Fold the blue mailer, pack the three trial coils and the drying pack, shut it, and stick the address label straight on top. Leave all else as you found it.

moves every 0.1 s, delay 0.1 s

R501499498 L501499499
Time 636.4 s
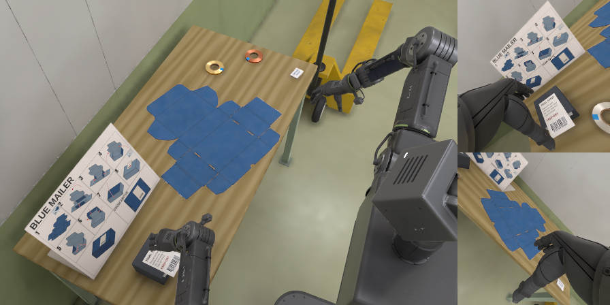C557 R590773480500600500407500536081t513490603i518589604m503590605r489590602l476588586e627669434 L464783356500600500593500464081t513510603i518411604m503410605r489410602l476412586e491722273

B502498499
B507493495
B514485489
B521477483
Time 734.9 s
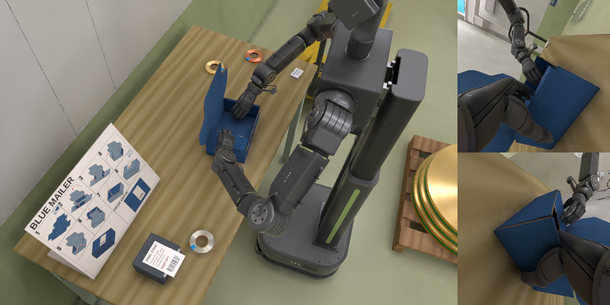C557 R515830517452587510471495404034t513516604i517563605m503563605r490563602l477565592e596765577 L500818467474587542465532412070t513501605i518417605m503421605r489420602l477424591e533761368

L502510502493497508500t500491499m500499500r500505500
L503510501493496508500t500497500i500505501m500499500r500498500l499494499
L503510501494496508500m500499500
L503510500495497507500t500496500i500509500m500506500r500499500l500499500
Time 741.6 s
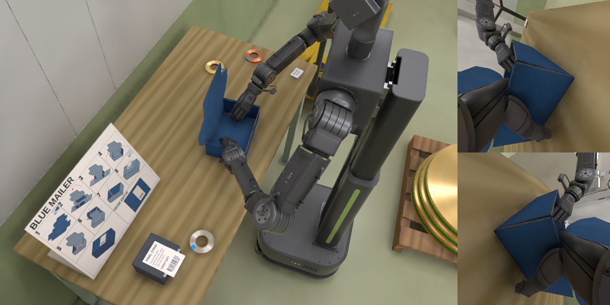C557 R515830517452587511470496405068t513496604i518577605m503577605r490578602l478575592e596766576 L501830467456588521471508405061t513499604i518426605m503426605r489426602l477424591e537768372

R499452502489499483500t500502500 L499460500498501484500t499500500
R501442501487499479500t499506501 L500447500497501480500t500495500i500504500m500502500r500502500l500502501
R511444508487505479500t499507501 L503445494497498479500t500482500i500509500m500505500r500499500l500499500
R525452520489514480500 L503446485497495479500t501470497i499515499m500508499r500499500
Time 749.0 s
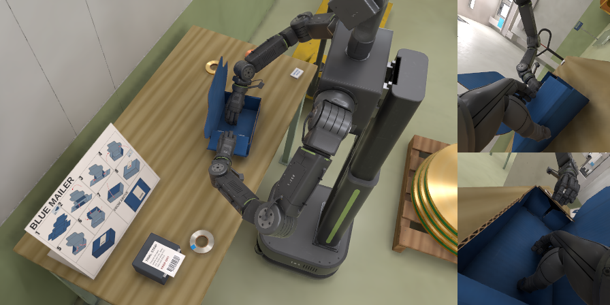C557 R514831513499600500464500407057t512505605i518574605m504576605r490578602l477579590e579764572 L505815468497582558473555421061t512497605i518425605m503424605r489424602l477423591e535763369

Rt500501500i500501500 L505499519484496505500e469478507
Rt500499500i500502500m500501500 L505500519485497508500
Rt500498500 L505501518486497510500
Rm500502500 L506502517488497509500
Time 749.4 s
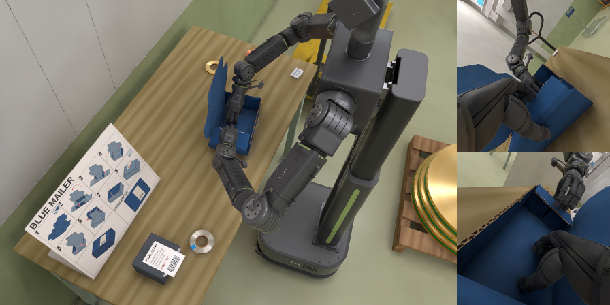C557 R514831513500600500464500407056t513506605i518574605m504576605r490578602l477579590e579764572 L507816473490591541474537411061t512498605i518425605m503424605r489424602l477423591e525756372

Rt500497500i500503500 L506503516490497509500t500498500
L501506512492497508500
L495510506495497509500
L491513500497498510500t501497500
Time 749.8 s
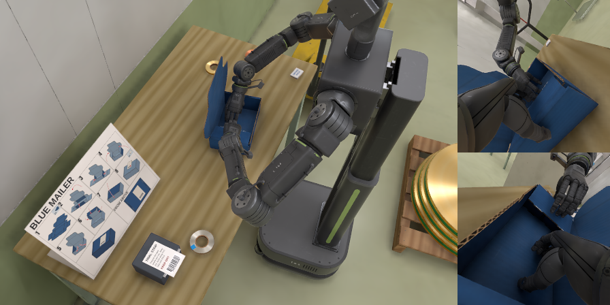C557 R514831513500600500464500407057t513506605i518574605m504576605r490578602l477579590e579764572 L508817478480593530474525407062t512499604i518425605m503424605r489424602l477423591e522756375

Rt500496500 L494516496500499513500
L497516494500499514500t500497500
L500516493499498514500
L500512493498498511500t500501500
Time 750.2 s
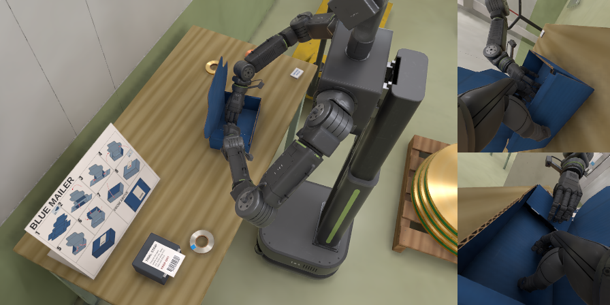C557 R514831513500600500464500407057t513506605i518574605m504576605r490578602l477579590e579764572 L505822477465590528472519406060t513496604i518423605m503424605r489424602l477423591e527762375

hold
L499503498499499503500
Li500503501
hold
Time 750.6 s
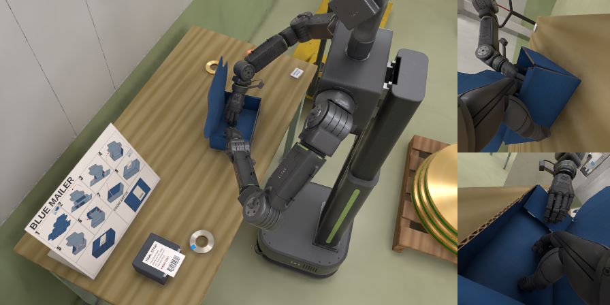C557 R514831513500600500464500407057t513506605i518574605m504576605r490578602l477579590e579764572 L505824475458587526473515405061t513497604i518423605m503424605r489424602l477423591e530764374

hold
L501500500
hold
L500501500500500501500t500495500i500498499m500505500r500504500l500506501
L497504499499499503500t500489500m500510500r500509500l500512501
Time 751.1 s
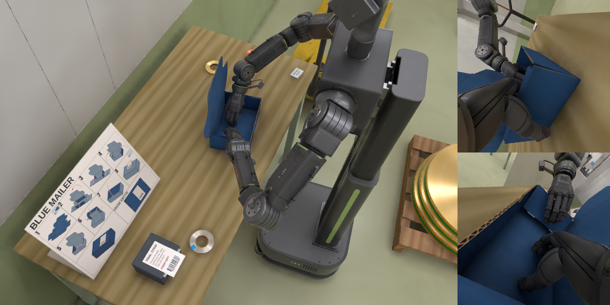C557 R514831513500600500464500407057t513506605i518574605m504576605r490578602l477579590e579764572 L505825475458587526473515405060t513497604i518424606m503424605r489424602l477423591e530765374

L495506498497498504500t500488500i500498500m500512500r500512500l500513500
L496505497496497504500t500489500m500502500r500512500l500511500
L497503497495497503500t500490500m500496500r500512500l500510500
L499502496495497502500t500491500m500495500r500506500l500505500
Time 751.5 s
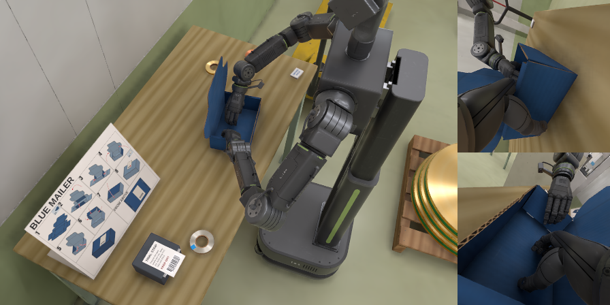C557 R514831513500600500464500407057t513506605i518574605m504576605r490578602l477579590e579764572 L503826474455586523474512404045t513485604i518422605m503433605r489436602l477437592e532766375

L499501497495497501500t500497499i500504500m500504500r500495499l500491500
L500501497496497501500t501486495i499512500m500511499r500494499l500490500
L500501497497498501500t503473489i499520499m500515498r500496499l500493500
L500500497498498501500t504469486i499521498m500514497r501505499l500500499
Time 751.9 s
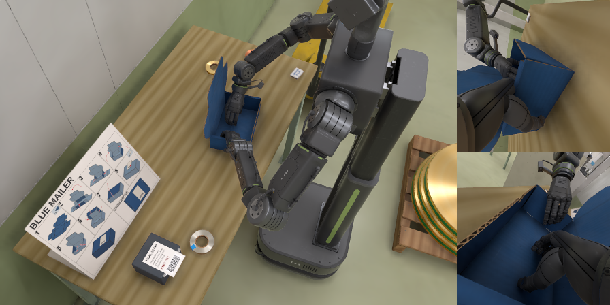C557 R514831513500600500464500407057t513506605i518574605m504576605r490578602l477579590e579764572 L503827473452586516478505403027t513472602i517430606m503435605r489435602l477433592e533768375

L500499498498499501500t503479489
L501500500t503476487i500513496m501512497l500506500
L501502501t503476487m501510498r500504500l500509500
L501504501502501500500t503475486m500510498l500509500
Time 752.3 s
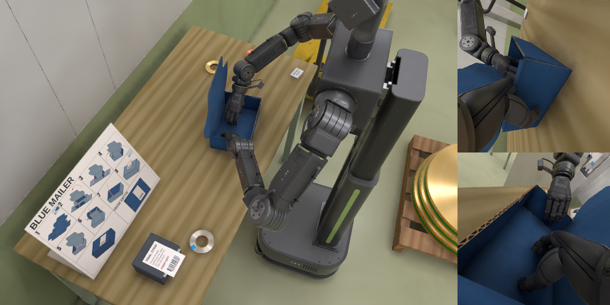C557 R514831513500600500464500407057t513506605i518574605m504576605r490578602l477579590e579764572 L502827472451586512479502402005t514463600i517446604m504445603r490440601l477437592e534768375

L501506501502502499500t502477487i500507498r500503500l500506500
L501509502t502481490i500504499m500508498r500502500
L501510502t502485493i500501500m501506499
L501509502501501500500t502489496
